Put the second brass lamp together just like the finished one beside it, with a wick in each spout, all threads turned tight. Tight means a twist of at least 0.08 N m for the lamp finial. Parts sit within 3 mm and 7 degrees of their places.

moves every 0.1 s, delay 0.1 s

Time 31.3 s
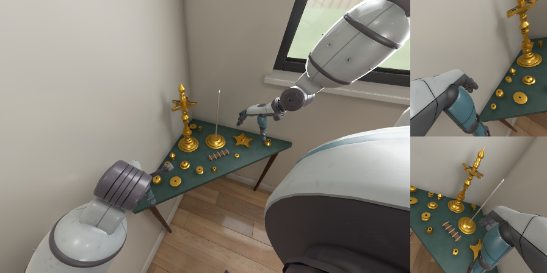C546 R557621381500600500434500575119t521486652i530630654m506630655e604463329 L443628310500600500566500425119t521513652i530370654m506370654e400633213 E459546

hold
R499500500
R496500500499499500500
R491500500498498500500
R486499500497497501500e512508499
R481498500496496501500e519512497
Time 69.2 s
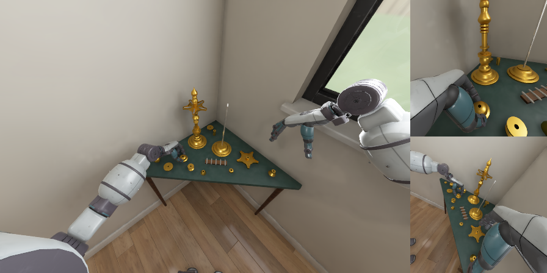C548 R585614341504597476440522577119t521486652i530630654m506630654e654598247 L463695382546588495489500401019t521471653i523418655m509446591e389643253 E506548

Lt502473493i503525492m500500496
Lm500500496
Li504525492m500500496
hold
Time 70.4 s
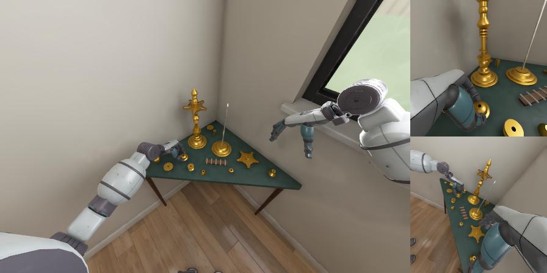C548 R585613341504597476440522577119t521486652i530630654m506630654e654598247 L464691381546588496490500401018t521470653i524418655m509445579e389643253 E506548

L505482499
L507480499
L508478499t504474493
L509476498
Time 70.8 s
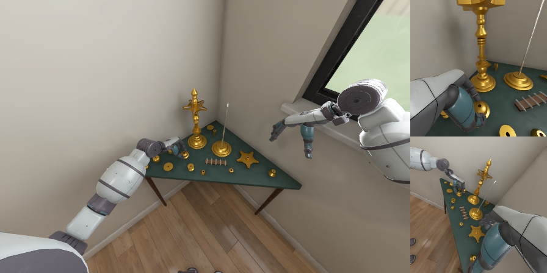C548 R585613341504597476440522577119t521486652i530630654m506630654e654598247 L466683381546588496490500401018t521470653i524418655m509445579e388642254 E506548

L511474498
L512471499
L513469499
L515468499
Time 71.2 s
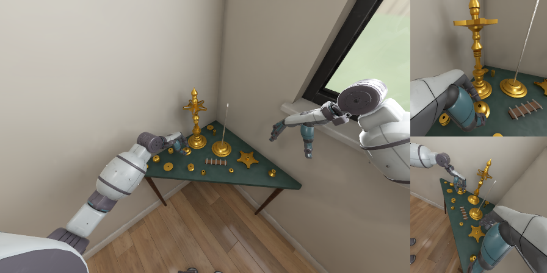C548 R585613341504597476440522577119t521486652i530630654m506630654e654598247 L471671380546588496490501401018t521470653i524418655m509445579e389642256 E506548

L517466499
L518463500
L519462501
L520462502t505474493
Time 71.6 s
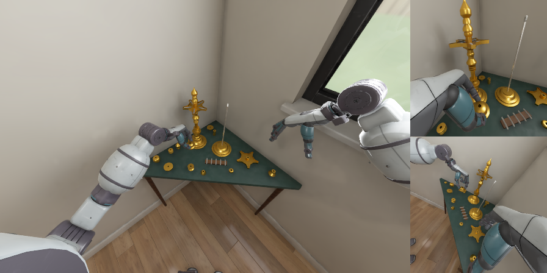C548 R585613341504597476440522577119t521486652i530630654m506630654e654598247 L478657380546589496490501401018t521470653i524418655m509445579e391642261 E506548

L520463502
L520464502
L519466503
L517469503
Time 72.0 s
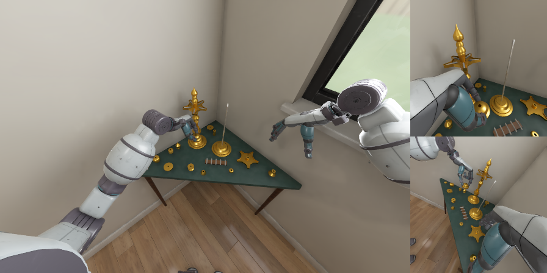C548 R585614341504597476440522577119t521486652i530630654m506630654e654598247 L486643381546588496490500401018t522470653i524418655m509445579e396640271 E506548

L516471504
L517471504
L518471505
L519471506
